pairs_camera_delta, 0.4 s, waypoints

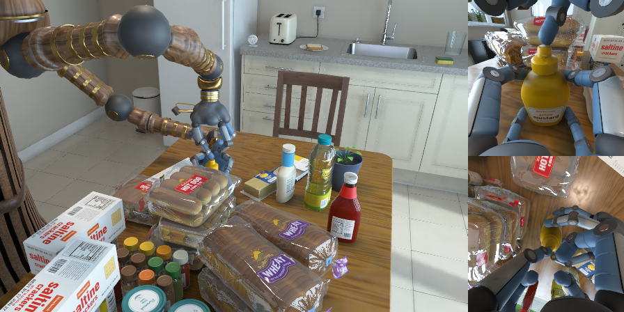R -77 -1 1341, -1 96 26, 76 -16 63, 11, tips 0 4 175, 34 0 132, 0 35 132, -34 0 132. L -76 96 1396, -4 58 -82, -70 -60 -39, 111, tips 0 59 178, 62 1 178, 1 -71 179, -69 2 179. Camera 817, 1 -89 -46

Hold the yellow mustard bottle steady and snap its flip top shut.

R: position x=+3 y=-2 z=-2 rotation rx=+0.1 ry=+0.4 rz=-0.1 grip=+9 thumb thumb_x=+0 thumb_y=-9 thumb_z=+6 index index_x=+0 index_y=+0 index_z=+1 middle middle_x=+0 middle_y=+0 middle_z=+0 ring ring_x=+0 ring_y=+0 ring_z=+0 | L: position x=+1 y=+2 z=+0 rotation rx=+0.3 ry=+0.2 rz=-0.1 grip=-2 thumb thumb_x=+0 thumb_y=+0 thumb_z=+0 index index_x=+0 index_y=+1 index_z=+0 middle middle_x=+0 middle_y=+0 middle_z=+0
